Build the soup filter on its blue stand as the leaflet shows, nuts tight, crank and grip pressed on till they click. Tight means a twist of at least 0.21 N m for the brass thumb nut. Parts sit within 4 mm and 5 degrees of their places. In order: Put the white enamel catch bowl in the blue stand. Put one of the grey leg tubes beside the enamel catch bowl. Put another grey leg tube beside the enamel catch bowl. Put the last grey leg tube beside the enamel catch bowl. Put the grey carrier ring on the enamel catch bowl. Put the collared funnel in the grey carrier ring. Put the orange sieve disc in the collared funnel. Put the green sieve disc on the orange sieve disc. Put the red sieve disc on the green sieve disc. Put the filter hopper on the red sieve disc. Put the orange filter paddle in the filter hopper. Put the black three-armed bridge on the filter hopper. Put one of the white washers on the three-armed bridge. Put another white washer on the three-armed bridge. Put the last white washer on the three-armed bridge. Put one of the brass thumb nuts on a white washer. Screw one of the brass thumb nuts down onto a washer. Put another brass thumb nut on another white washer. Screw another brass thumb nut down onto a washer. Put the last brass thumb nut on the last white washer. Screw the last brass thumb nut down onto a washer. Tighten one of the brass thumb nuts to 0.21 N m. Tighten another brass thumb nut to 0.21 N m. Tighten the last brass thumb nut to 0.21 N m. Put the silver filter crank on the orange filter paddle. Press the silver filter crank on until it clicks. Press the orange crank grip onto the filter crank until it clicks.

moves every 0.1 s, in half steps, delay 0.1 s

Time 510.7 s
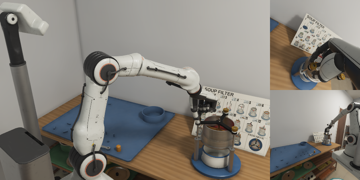C525 R572691569500600499571500571010t504543677i538584678m509563599r486559588l469558580e468592490

Rt506512499i496489497
Rt511512498i493487496
Rt512507499i494490497
Ri494490497
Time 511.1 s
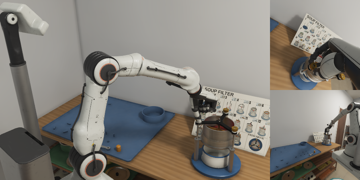C525 R572691569500600499571500571000t505550676i538578678m509563599r486559588l469558580e468592490

Rt512507499i494491496
Rt511508498i493491495
Rt512509497i492490495
Rt513510497i493490495
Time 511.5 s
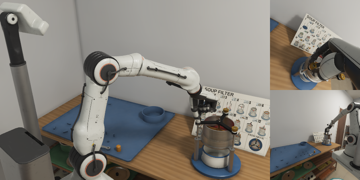C525 R572691569500600499571500571006t511546677i532582678m509563599r486559588l469558580e469592490

Rt513511496i494489495
Rt512512496i495488495
Rt510513496i496487496
Rt504499500i497501500
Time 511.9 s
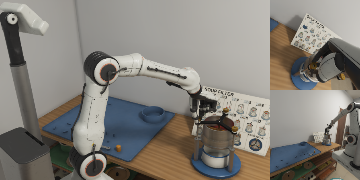C525 R572691568500600499571500571010t519542676i524585678m509563599r486559588l469558580e469592490

Rt501497500i499503500
Rt500496500i500504500
Rt496497500i504503500
Rt489501500i510500500
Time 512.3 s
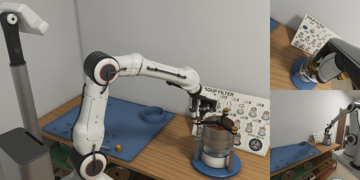C525 R572691569500600499571500571017t520538677i524589678m509563599r486559588l469558580e468592490

Rt484506500i515495500
Rt485509500i514491500
Rt493509499i507491499
Rt503511499i499490498
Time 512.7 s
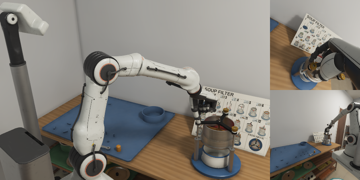C525 R572691569500600499571500571007t502545677i540582678m509563599r486559588l469558580e468592490

Rt509512499i493488497
Rt510512498i493487496
Rt511507500i494491497
R499500497t512506499
